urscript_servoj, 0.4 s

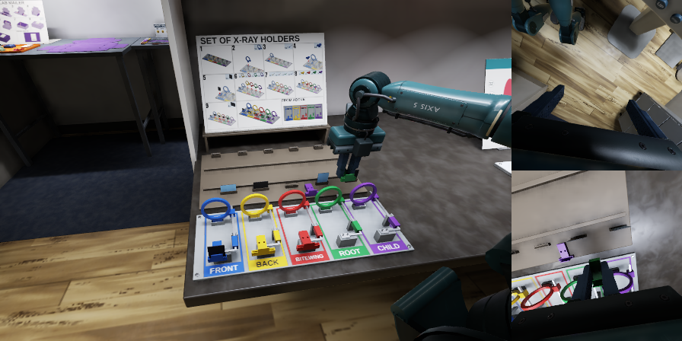R joints 101 79 -103 94 -88 87 35, 425 -477 88, 2 0 -100, -35 -94 -1, 17. L joints 24 112 -4 125 120 -96 31, 285 379 242, 0 0 -100, 0 100 0, 110. Torso joints 276. Base. Head -29 37. Camera 105 -42 463, 70 -39 -60, -48 -87 0
servoj([1.7683, 1.3859, -1.8009, 1.6376, -1.5436, 1.5137, 0.6080]) # right
rq_move(216) # right
servoj([0.4267, 1.9610, -0.0613, 2.1780, 2.0868, -1.6697, 0.5385]) # left
rq_move(0) # left
set_torso([0.276])
set_base([0.000, 0.000, 0.0000])
set_head([-0.5060, 0.6467])

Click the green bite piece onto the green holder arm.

servoj([1.7989, 1.5002, -1.7450, 1.9961, -1.5391, 1.6001, 0.8556]) # right
rq_move(255) # right
servoj([0.4259, 1.9613, -0.0603, 2.1780, 2.0870, -1.6695, 0.5388]) # left
set_head([-0.5036, 0.6467])
